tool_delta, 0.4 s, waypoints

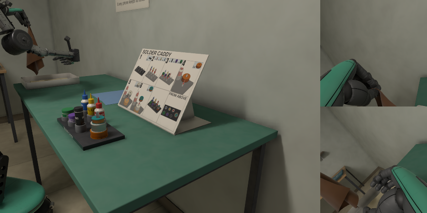R -651 153 1480, -94 25 22, 22 -2 97, 44, tips 14 17 124, 21 76 125, 4 76 125, -13 77 122, -28 78 109. L -841 -53 1542, 32 80 50, -16 57 -81, 0, tips 11 -43 124, 21 -49 125, 4 -50 127, -12 -47 122, -28 -49 109. Base. Camera 334, 0 30 95, 100 0 0

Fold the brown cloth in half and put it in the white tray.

R503502504503500499490t501506499i500497500m500498500r500496500l500497500 L500500500500502502501t508467482i498520490m501514492l500500500 B500500500
